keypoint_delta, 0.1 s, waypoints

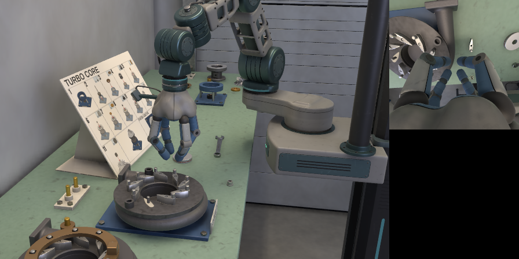R -45 438 1009, -1 100 0, 86 1 50, 26, tips 0 -22 157, 22 0 158, 0 22 158, -22 0 157. Base. Camera 555, 0 35 94, 100 -1 0

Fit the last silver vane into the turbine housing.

R503534554506501503498500499t500500500i500500500m500500500r500500500
